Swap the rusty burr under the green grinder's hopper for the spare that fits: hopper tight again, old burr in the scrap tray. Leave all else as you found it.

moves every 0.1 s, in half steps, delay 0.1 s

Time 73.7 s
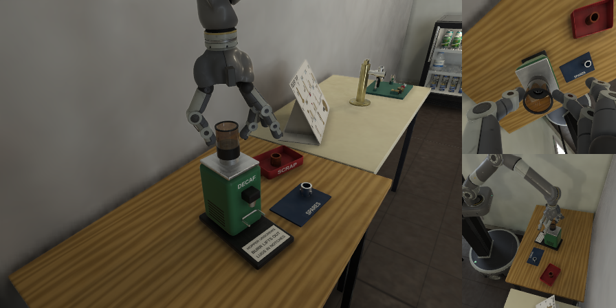C530 R495571395500600500590500544051t500461676i530597675m500536678r470600674e549465322

R500500502498396500500i500516491r500514491
R500500502500398500500i500518489m500501500r500516490
R500500500500398500500i500516489r500515489
R500500498500396500500i500512492r500510492
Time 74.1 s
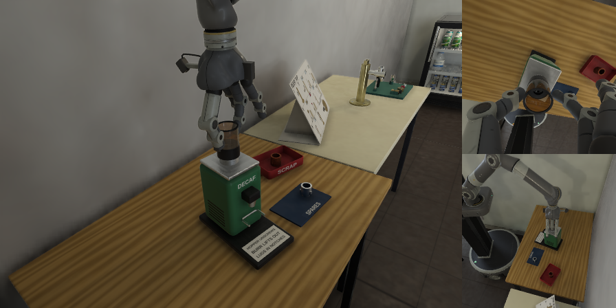C530 R494571396500600500531500595052t500461676i530616664m500537678r470617664e553463327

R500500500500396502500i500507494r500507494
R500500500498398500500t500499500i500504497
R500500500500398500500i500502498r500503497
R500500500500396500500i500502498
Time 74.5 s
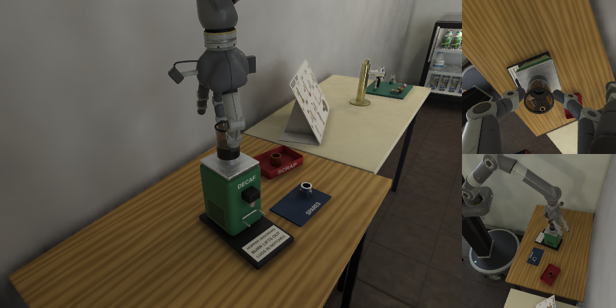C530 R494571396500600500453500588052t500461676i530624658m500537678r470623658e558463331

R500498498500396500500
R500498500500396500500
R500500500498396500500
R500500500498398500500e522504528
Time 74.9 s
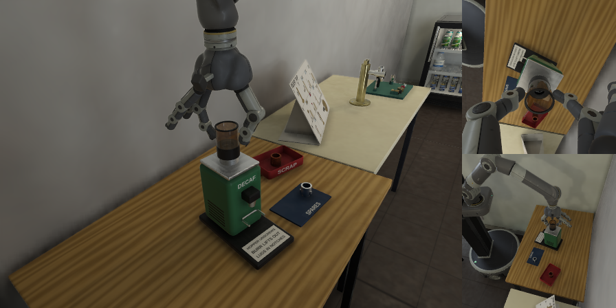C530 R494571395500600500404500527053t500461676i530624657m500537678r470624657e562463336

R500500500500398500500
R502500500500396500500
R500502498500396500500
R500502500500398500500
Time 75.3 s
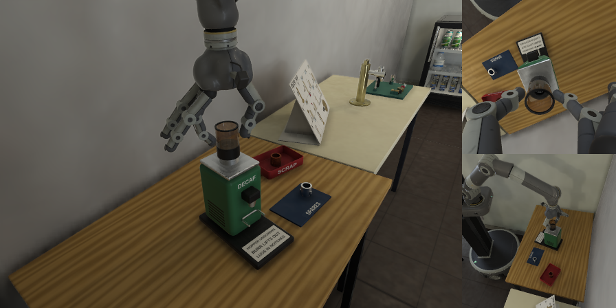C530 R494571395500600500414500450053t500461676i530624657m500537678r470624657e567463341

R500500500500398500500
R500500500500396500500
R500500500500396500500
R500500500500398500500
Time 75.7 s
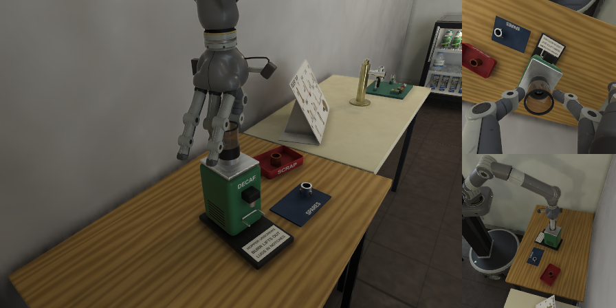C530 R494571395500600500476500403053t500461676i530624657m500537678r470624657e570465345

R502500500500400500500
R500500500500414500500
R500500500500432500500
R500500500500462500500
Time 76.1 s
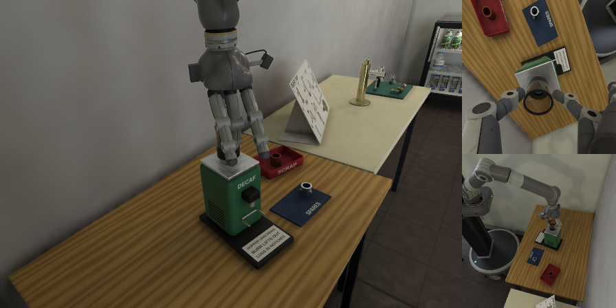C530 R494571395500600500541500409053t500461676i530624657m500537678r470624657e573466348

hold
hold
Rt500504500m500496500
Rt500510500
Rt500505500m500496500
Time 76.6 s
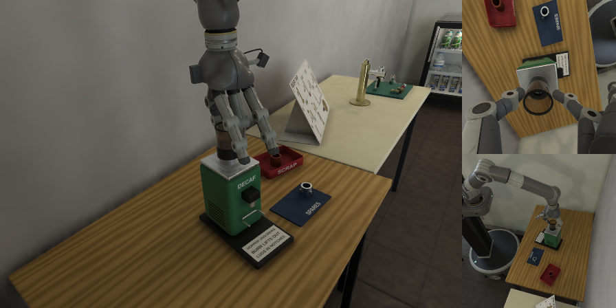C530 R495571395500600500545500411050t500462676i530624657m500535678r470624657e573466348

Rt500499500m500496500
Rt500501500m500499500
Rt500512497i500498503m500483496r500498503
Rt500525493i500495504m500468489r500495504
Rt500532488i500493506m500458481r500493506
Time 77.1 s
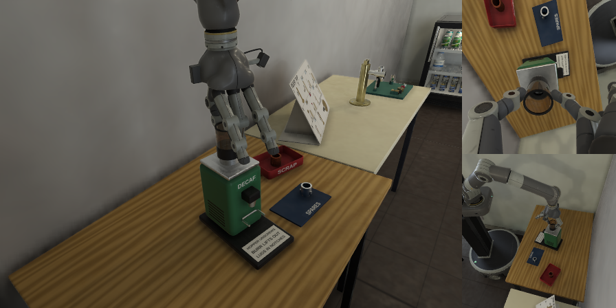C530 R495571396500600500545500411043t500465676i530624658m500532678r470624658e573466348

R500498498500502500500i500492506r500492506
R500498498500522500500t500531488i500492506m500458481r500492506
R500498498500546500500i500492506r500492506
R500498498500572500500t500531489i500492505r500492505
